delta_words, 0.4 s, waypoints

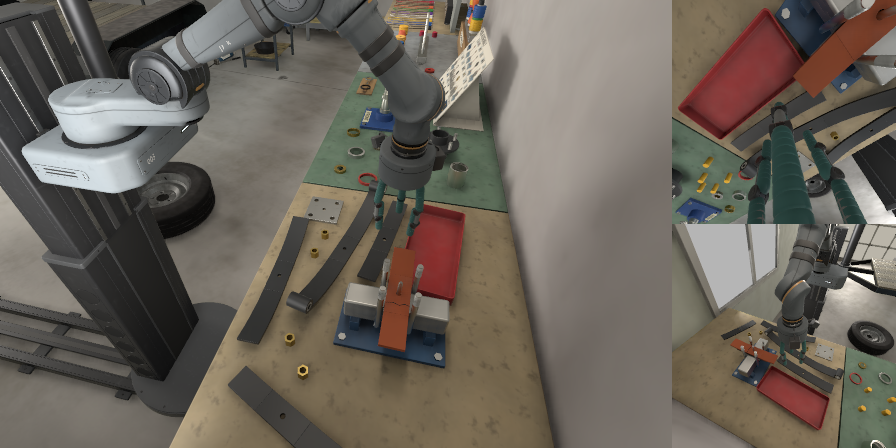R 143 531 590, 4 99 12, -28 13 -95, 64. Base. Camera 669, 1 68 73, 100 -2 0

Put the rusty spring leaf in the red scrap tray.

R left 8 up 62 near 137 ccw 4 B500500500
